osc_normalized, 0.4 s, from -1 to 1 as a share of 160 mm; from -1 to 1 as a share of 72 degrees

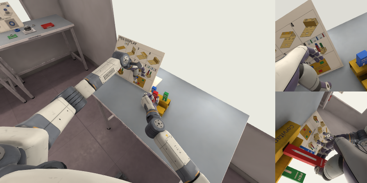R 588 60 994, 94 -30 -18, 31 95 3, 20, tips 14 27 124, 24 61 125, 7 62 125, -10 43 56, -22 42 51. L 717 185 992, -6 -17 -98, -95 31 0, 64, tips 15 -7 124, 23 -86 125, 6 -86 125, -10 -40 66, -21 -40 59. Camera 125 22 1557, 63 19 -75, 29 -96 0

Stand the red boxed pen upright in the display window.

[-0.005, -0.002, -0.030, 0.000, 0.000, 0.000, 0.89, 0.000, 0.000, 0.000, 0.000, 0.000, 0.000, 0.000, 0.000, 0.000, 0.000, 0.000, 0.000, 0.000, 0.000, 0.000, 0.000, 0.000, 0.000, 0.000, 0.000, 0.000, -0.35, 0.000, 0.000, 0.000, 0.000, 0.000, 0.000, 0.000, 0.000, 0.000, 0.000, 0.000, 0.000, 0.000, 0.000, 0.000]
